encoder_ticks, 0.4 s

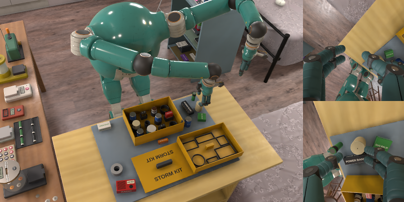R joints 135 -5 -90 42 120 -84 82, 410 254 801, -21 3 -98, 96 -17 -21, 42, tips 0 -30 145, 12 29 147, -12 29 147. L joints 112 115 -71 109 -71 95 -28, 414 458 929, 0 0 -100, 64 -77 0, 32, tips 0 25 146, 12 -24 147, -12 -24 147. Torso joints 334. Base. Camera 1184 -361 1893, -59 26 -76, 37 93 3
3579,1989,1019,2526,3416,1098,2980,42,0,-30,145,12,29,147,-12,29,147,3323,3359,1239,3287,1237,3132,1726,32,0,25,146,12,-24,147,-12,-24,147,334,0,0,2048

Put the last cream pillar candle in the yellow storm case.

3561,1977,1013,2512,3403,1108,2972,42,0,-30,145,12,29,147,-12,29,147,3323,3359,1239,3287,1237,3132,1726,32,0,25,146,12,-24,147,-12,-24,147,334,0,0,2048
